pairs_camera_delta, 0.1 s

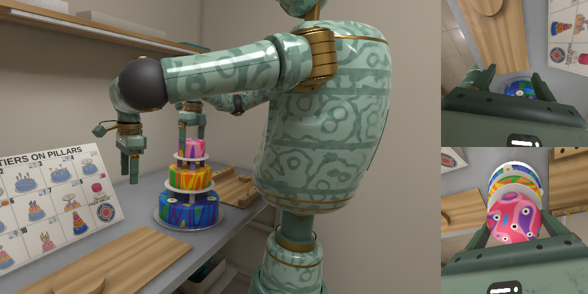R -105 -10 999, -6 98 21, 51 -15 85, 100. L -262 81 781, -7 98 20, -56 -21 80, 76. Base. Camera 1292, 6 -98 -21

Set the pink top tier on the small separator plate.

R: position x=+0 y=+1 z=+0 rotation rx=-0.1 ry=-0.1 rz=+0.5 grip=+10 | L: position x=+0 y=+0 z=+0 | base forward=+0 left=+0 turn_left=+0.0
